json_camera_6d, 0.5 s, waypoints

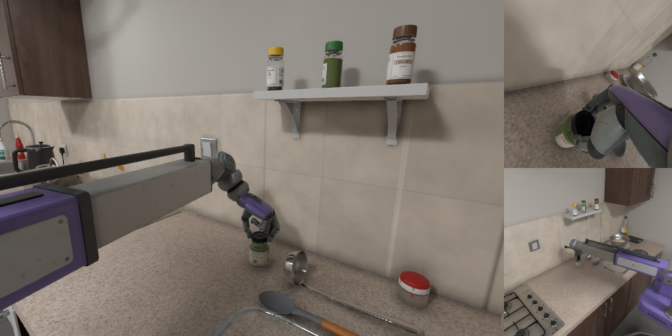R 25 193 721, -1 97 23, 99 4 -15, 42, tips 16 17 122, 24 73 123, 6 73 123, -8 29 64, -17 31 57. Camera 436, 1 -98 -22
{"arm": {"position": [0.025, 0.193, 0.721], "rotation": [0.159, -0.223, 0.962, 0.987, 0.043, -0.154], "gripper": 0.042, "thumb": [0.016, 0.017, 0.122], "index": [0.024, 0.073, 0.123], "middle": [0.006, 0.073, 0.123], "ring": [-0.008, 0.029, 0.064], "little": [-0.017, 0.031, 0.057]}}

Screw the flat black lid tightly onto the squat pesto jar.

{"arm": {"position": [0.024, 0.199, 0.721], "rotation": [0.632, -0.162, 0.758, 0.775, 0.139, -0.616], "gripper": 0.027, "thumb": [0.021, 0.055, 0.108], "index": [0.021, 0.052, 0.118], "middle": [0.006, 0.053, 0.115], "ring": [-0.008, 0.028, 0.064], "little": [-0.016, 0.031, 0.058]}}
